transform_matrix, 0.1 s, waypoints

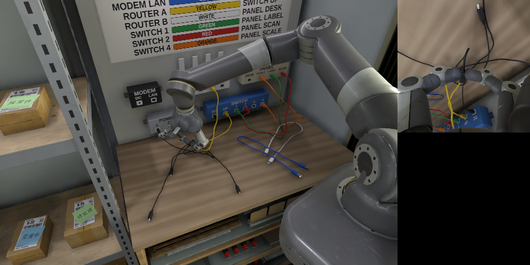R 645 67 114, 13 -12 -98, 93 36 8, 5, tips 0 -17 157, 30 125 157, 0 12 159, -30 125 157. Base. Camera 2 438 711, 68 -44 -59, -56 -82 -4
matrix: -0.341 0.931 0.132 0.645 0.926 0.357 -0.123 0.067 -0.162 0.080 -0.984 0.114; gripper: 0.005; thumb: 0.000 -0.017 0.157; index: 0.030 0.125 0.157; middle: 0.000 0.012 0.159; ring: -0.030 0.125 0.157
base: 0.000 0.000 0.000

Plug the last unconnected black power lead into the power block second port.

matrix: -0.766 0.614 0.191 0.701 0.618 0.785 -0.043 0.071 -0.177 0.085 -0.981 0.108; gripper: 0.000; thumb: 0.000 0.003 0.144; index: 0.030 0.127 0.155; middle: 0.000 -0.018 0.137; ring: -0.030 0.127 0.155
